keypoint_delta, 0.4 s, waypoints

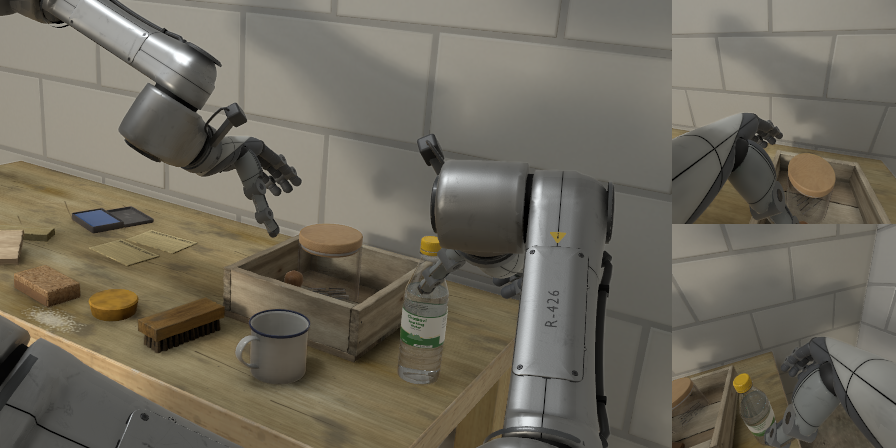R 164 323 801, -30 72 62, 90 0 43, 81, tips 11 2 134, 25 100 136, 6 100 135, -11 101 131. L -53 327 1041, 64 77 9, -7 18 -98, 104, tips 8 17 129, 25 -119 131, 6 -119 132, -11 -120 128. Camera 488, 2 32 95, 100 -6 0

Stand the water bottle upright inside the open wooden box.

R469562558499505494508504497t500500500i500500500m500501500r500500500 L500500500t500501501i500500500m500500500r500500501
